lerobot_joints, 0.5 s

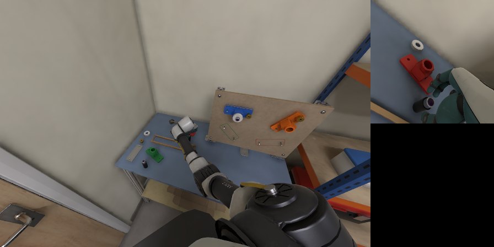R joints 30 8 64 -21 -69 49, 581 -373 885, 0 0 -100, 66 -75 0, 36, tips 15 21 124, 24 72 126, 6 72 125, -10 40 66, -21 39 60. Torso joints 434. Base. Head -30 42. Camera 66 -46 1544, 64 -37 -67, -50 -87 0
{"j1.pos": 30.4, "j2.pos": 7.7, "j3.pos": 64.3, "j4.pos": -20.6, "j5.pos": -69.2, "j6.pos": 49.0, "grip.pos": 37, "thumb_x.pos": 14.8, "thumb_y.pos": 21.4, "thumb_z.pos": 124.1, "index_x.pos": 23.6, "index_y.pos": 71.9, "index_z.pos": 125.6, "middle_x.pos": 5.9, "middle_y.pos": 71.8, "middle_z.pos": 125.4, "ring_x.pos": -9.6, "ring_y.pos": 40.4, "ring_z.pos": 65.9, "little_x.pos": -21.2, "little_y.pos": 39.2, "little_z.pos": 59.6, "t1.pos": 434.2, "forward.pos": 0.0, "left.pos": 0.0, "turn_left.pos": 0.0, "pan.pos": -29.9, "tilt.pos": 41.9}

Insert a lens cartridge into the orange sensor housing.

{"j1.pos": 30.4, "j2.pos": 7.7, "j3.pos": 64.3, "j4.pos": -20.6, "j5.pos": -69.2, "j6.pos": 49.0, "grip.pos": 18, "thumb_x.pos": 14.9, "thumb_y.pos": 28.8, "thumb_z.pos": 124.1, "index_x.pos": 23.6, "index_y.pos": 60.1, "index_z.pos": 125.6, "middle_x.pos": 5.9, "middle_y.pos": 62.0, "middle_z.pos": 125.4, "ring_x.pos": -9.7, "ring_y.pos": 40.4, "ring_z.pos": 65.9, "little_x.pos": -21.1, "little_y.pos": 39.2, "little_z.pos": 59.7, "t1.pos": 434.2, "forward.pos": 0.0, "left.pos": 0.0, "turn_left.pos": 0.0, "pan.pos": -29.8, "tilt.pos": 41.9}
